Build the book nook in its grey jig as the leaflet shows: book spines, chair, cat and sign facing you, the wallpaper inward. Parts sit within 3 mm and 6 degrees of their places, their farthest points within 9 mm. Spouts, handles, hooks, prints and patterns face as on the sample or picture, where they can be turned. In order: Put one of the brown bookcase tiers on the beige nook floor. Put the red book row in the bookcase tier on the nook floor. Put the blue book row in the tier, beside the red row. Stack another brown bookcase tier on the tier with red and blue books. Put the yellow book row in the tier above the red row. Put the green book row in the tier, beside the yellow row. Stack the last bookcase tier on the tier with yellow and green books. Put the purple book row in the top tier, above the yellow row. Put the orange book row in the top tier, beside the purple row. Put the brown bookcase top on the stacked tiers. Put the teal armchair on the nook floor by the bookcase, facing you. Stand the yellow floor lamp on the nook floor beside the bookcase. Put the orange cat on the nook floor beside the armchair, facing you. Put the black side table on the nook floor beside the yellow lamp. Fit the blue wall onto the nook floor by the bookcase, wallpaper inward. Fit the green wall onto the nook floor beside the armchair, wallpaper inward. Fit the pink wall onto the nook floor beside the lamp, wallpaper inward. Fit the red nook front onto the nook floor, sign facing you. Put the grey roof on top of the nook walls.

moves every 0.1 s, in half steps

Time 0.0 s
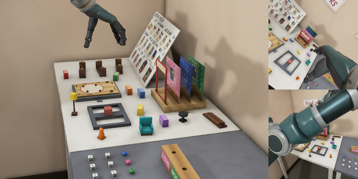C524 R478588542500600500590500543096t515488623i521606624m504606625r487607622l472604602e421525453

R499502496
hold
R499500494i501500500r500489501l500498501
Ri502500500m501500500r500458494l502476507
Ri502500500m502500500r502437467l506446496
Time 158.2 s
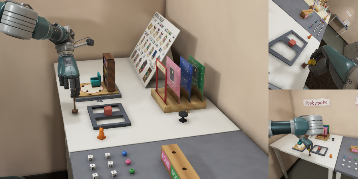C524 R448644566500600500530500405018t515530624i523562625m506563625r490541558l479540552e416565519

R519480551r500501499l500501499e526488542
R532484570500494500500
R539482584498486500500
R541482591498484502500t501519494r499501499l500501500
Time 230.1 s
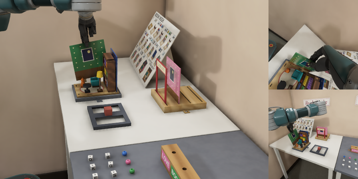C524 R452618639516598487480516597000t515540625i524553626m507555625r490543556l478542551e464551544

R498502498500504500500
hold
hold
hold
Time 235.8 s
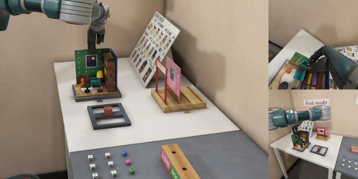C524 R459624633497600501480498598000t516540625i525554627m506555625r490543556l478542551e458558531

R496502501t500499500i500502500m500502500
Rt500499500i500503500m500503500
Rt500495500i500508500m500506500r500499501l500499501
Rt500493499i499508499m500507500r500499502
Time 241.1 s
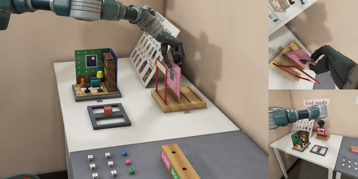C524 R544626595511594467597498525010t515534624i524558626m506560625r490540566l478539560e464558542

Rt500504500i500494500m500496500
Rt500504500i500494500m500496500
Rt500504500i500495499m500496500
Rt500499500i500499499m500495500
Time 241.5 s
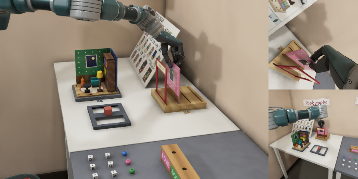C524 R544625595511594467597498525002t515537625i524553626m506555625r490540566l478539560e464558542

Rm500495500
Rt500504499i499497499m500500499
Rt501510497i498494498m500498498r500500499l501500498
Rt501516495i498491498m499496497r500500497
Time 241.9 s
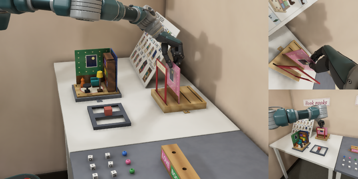C524 R544625595511594467597498526001t515537624i524553625m506554625r490540566l478539559e464558542

Rt501516495i498491497m499494497l501501497
Rr500500497
Ri497491496r500500497l501501497
Rr500500497
Rr500500497l500500498
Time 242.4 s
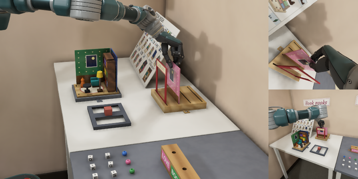C524 R544625595511594467597498525000t515538624i523552626m506553624r490540561l479540555e464558542

R496494501r500500497l500500498
R498480502
R498462502i498490496r500501498l500501498e498484500
R496450501e498478498
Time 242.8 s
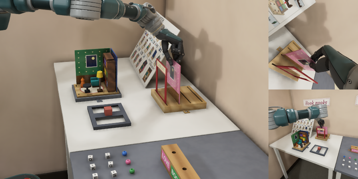C524 R544622595511594467597498525000t515538624i523552626m506553624r490540558l479540553e464556541

R496440501e497478495
R496422501t502515494m500495498r499501499l500501499e495478493
R494406501e493468492
R490396500
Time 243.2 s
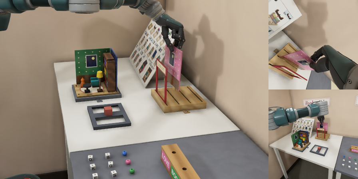C524 R544609595511594467597498526000t514539624i524552626m506554625r490541557l478541552e463550539

R484392499m500494497r500501499
R476396497
R469404493
R460424493500502500500
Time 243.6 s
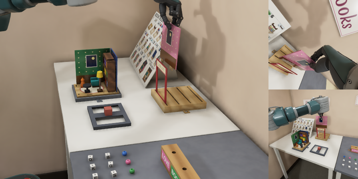C524 R539584594511594467597498526000t514539624i524552625m506554625r490542556l478542551e460544536

R453450492500506500500
R447476490500518502500e490484488
R446492492501530504500e497488497
R447508497501536506500e503494507
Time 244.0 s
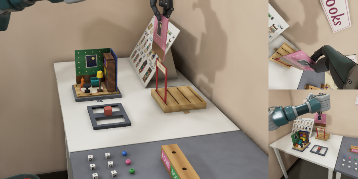C524 R529577592506594467599498513000t514539624i524552625m506554625r490542556l478542551e458541533

R449520497501536506500
R451526498503536505500
R452530496503538505500
R452530496503538505500
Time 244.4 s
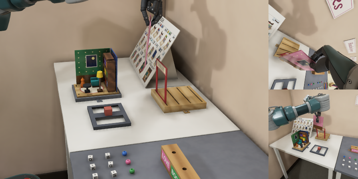C524 R518583591493595469599502486000t514539624i524552625m506554625r490542556l478542551e459542535

R454532496503538505500
R454532494503536503500
R455530492503536503500
R451528489503538505500
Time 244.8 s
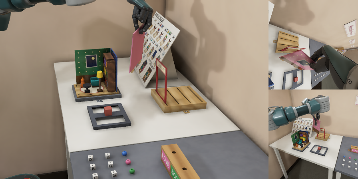C524 R508590590484595475591505459000t514539624i524552625m506554625r490542556l478542551e460544535

R451526491503538505500e498498498
R450526493503536503500e496484499
R449524497504536501500e495478497
R449524499506538501500e497480503
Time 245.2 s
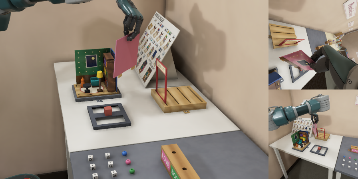C524 R498596588476596484576509436000t514539624i524552625m506554625r490542556l478542551e459542535

R451526501505538503500e499488504
R450528503503538503500e500496500
R450526505504538501500e500494502
R449526507504536499500e500498500
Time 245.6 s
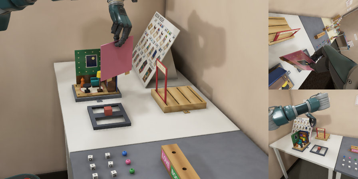C524 R487603589472596495555512417000t514539624i524552625m506554625r490542556l478542551e459540536

R449528507506536499500e500508498
R447530507506538501500e500514492
R445532506504536501500e500514492
R438536511502524498500
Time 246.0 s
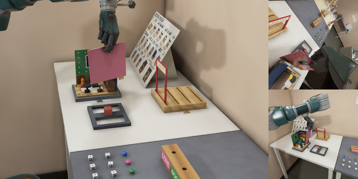C524 R476609591473596506531515406000t514539624i524552625m506554625r490542556l478542551e459541535

R436540513502514500500
R451534510
R472526506
R487514503m500495498r500501499
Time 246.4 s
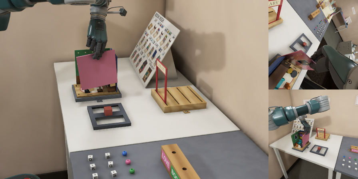C524 R466617593473596509525516405000t515539624i524552626m506553625r490542556l478542551e460544536

hold
hold
hold
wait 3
R498500502500502500500
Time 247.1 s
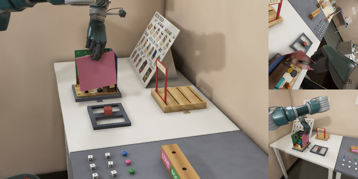C524 R466618593473596509525516405000t515539624i524552626m507553625r490543556l478542551e460545536

R495502503
R493506505500504500500
R493508505500506502500
R493506505500506502500
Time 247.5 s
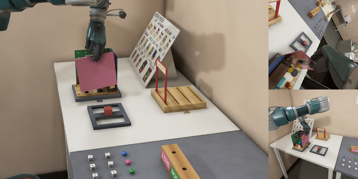C524 R465619594472596510522516404000t515539624i524552626m507554625r490543556l478542551e461545537

R495504503500506502500
R495502503
R496500501500502500500
hold
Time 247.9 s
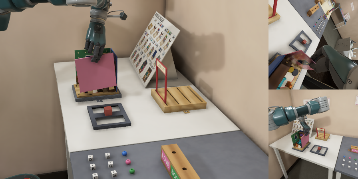C524 R465620594472595510519516403000t515539624i524552626m507554625r490543556l478542551e461545538

Rt503515495i498490496
hold
hold
hold
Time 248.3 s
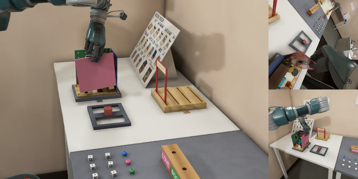C524 R465620594472595510519516403000t515538624i525551625m507554625r490543556l478542551e461545538

R498500502496500499500
R498502502
R498502502496500499500
R498502502
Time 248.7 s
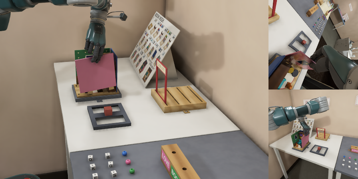C524 R465620594472596508519514403000t515538624i525551625m507554625r490543556l478542551e462545539

R496502501
R496502499
R496502499
R494500501
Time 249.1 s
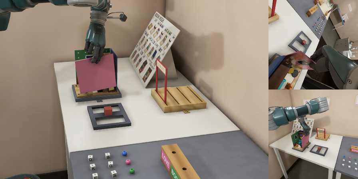C524 R465621594472596508519513403000t515538624i525551625m507554625r490543556l478542551e462546539

R494498501
R494498501
hold
R496500499
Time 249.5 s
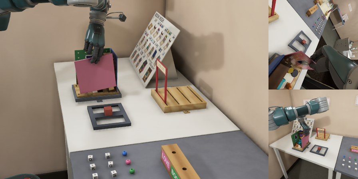C524 R464621594472596508519513403000t515538624i525551625m507554625r490543556l478542551e462546539

hold
R498500502
hold
hold
hold
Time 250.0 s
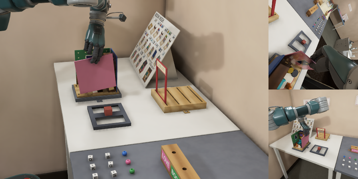C524 R464621594472596508519513403000t515538624i525551625m507554625r490543556l478542551e462546539

R496500501498504502500
R494498501497508503500
R494498501497506503500t504515494m499495498
hold
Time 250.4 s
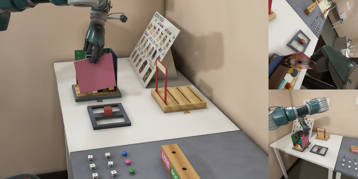C524 R464621594471595507515512402000t515538624i525551625m507554625r490543556l478542551e462546540

R502500502500500502500
R505502503499500506500
R510504508494498507500
R511504515492498508500
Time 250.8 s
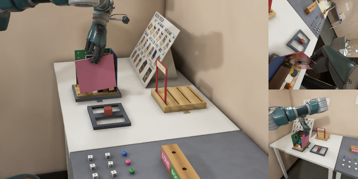C524 R465621595467594505515511402000t515538624i525551625m507554625r490543556l478542551e463546542

R512504519488498508500
R511504523486498507500e517492555
R501504525485498503500e515490554
R491502525486500497500e511488552
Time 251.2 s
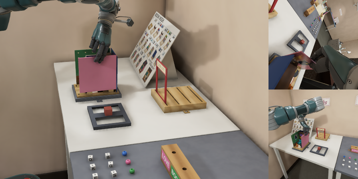C524 R467622599462593496516502401000t515538624i525551625m506554625r490543556l478542551e467545553

R487500520487500493500e507484542
R490500516490500492500e504484536
hold
hold
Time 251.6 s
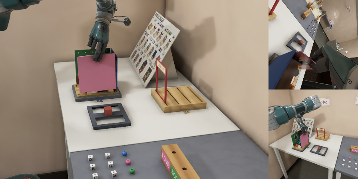C524 R466622602466594489516494401000t515538624i525551625m506554625r490543556l478542551e468542561

hold
hold
hold
R497508503498500502500t505518493i496489495m499494497
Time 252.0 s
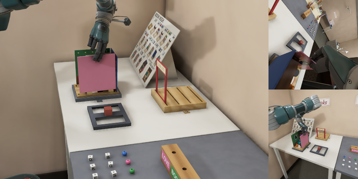C524 R466622602466594489516494401000t515538624i525551625m506554625r490543556l478542551e468542560

R499514504t506524490i495486493m499491495
R499516504498500502500t506525489i495485493m499490495
R502520502500500502500
R503522503500500502500t508525489m499491496
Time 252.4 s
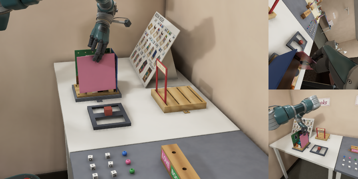C524 R466622602465593488516493402000t513539624i523551625m506553625r490543556l478542551e468543562

R503524503500500502500
R502522502
R500520500t506525489i498487494m500489493
R498516500
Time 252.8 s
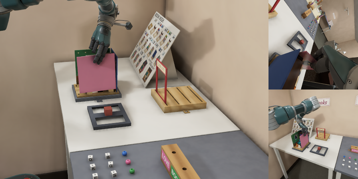C524 R467625603463592487516493402000t511540623i522551625m505554625r490543556l478542551e469544563

R498516500
hold
hold
hold
R498498502500500500500
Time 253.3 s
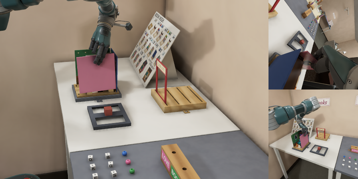C524 R467626603463592487516493402000t510540623i522551625m506554624r490543556l478542551e469545563

hold
hold
hold
R496498501500500500500
hold
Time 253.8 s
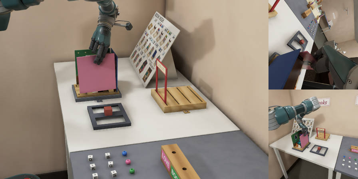C524 R467625603463592487516493402000t511540623i523551625m506554624r490543556l478542551e469545563

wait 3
Rt503513495i499493497m499494497
Rt499500500i500499500m500499500
Rt500499500i500501500m500501500
Rt500499500i499501500m500502500
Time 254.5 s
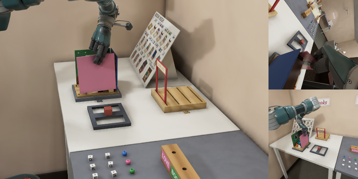C524 R467625603463592487516493402001t510538624i523553626m506555625r490543556l478542551e469544563

Rt501499500i500502500
Rt501498500i500503500m500503500
Rt501496500i500504500m500503500
Rt501497500i500505500r500499501l500499501
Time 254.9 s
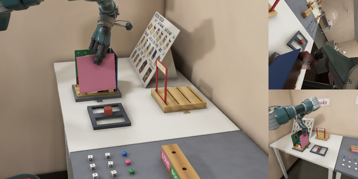C524 R467625603463592487516493402006t511536624i523556626m506558625r490543556l478542551e469545563

Rt502498500i500505499r500499502l500500503
Rt503499501i501503500m500501501r500498506l500499503
R498484500500500498500r500499504l501498506
R498454500m500501500r500497504
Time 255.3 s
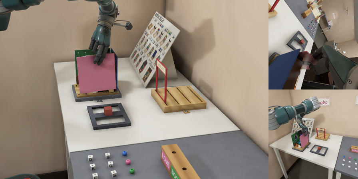C524 R467624603463592487516493402012t514533624i523560626m506560625r490541560l478540555e468544563

R498448500500500498500t501505500i500495500m500495500r500499506l501499505e492464492
R496472501500500498500t501506500i500494500
Ri500494500m500495500
Rt500505500i500494500m500494500
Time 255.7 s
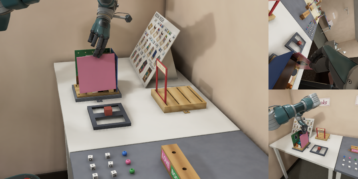C524 R467617603464593488516493402002t515538624i524555626m506555625r490540566l479539560e467539562

R498502500t500505500
R498506500t501506498i499496498m500498498r500500499
R496510499t502517493i498492496m499494496r500500497l500500498
R496512499t504527487i497488494m499490493
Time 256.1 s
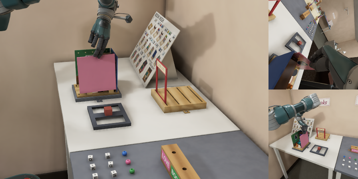C524 R467618603464593488516493402000t515539625i524553626m506553625r490540565l479539559e467539562

R498514500t504527487i497487494m499489494r500500497l501500497
R498516502r500500497
R498516502r500500497l501501497
R496514501m500488494r500500497
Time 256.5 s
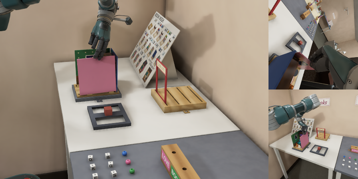C524 R467620603464592487516493402000t514541624i525552625m505553625r490540561l479540556e468541563

R496512499r500500497l500500498
Rr500501497l500500498
R494512499
Rm498489495l500501498
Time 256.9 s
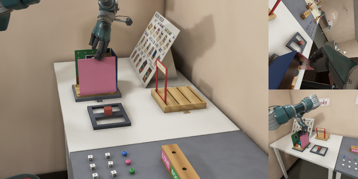C524 R467621603464593487516493402000t515540624i525552625m507553624r491540558l479540553e468541563

R494510501r499501498l500501498
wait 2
Rt506526487r500502499l500501499
hold
R494506499t503514495i498493497m500494497r500501500
R496502501500500500500t499500500i500500501m500499500r500499500l500499501
